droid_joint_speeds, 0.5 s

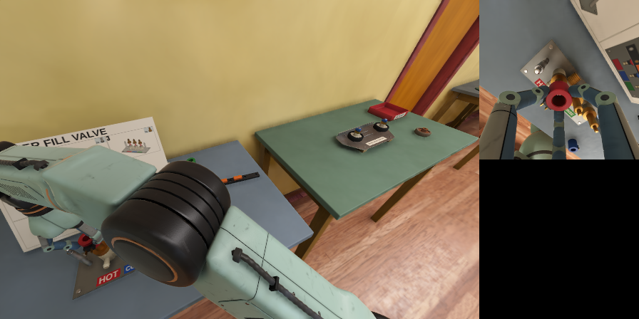R joints -53 40 55 -7 80 117, 379 492 1059, -1 0 -100, 45 -90 0, 35, tips 0 -25 146, 22 13 146, -23 13 146. Torso joints 260. Base. Camera 53 182 1516, 70 -25 -67, -33 -94 0

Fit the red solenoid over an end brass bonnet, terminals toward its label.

[0.01, 0.03, 0.12, 0.00, -0.15, 0.01, 0.86, 0.000, 0.000, 0.000, 0.000, 0.000, 0.000, 0.000, 0.000, 0.000, 0.000, 0.000, 0.000, 0.000]
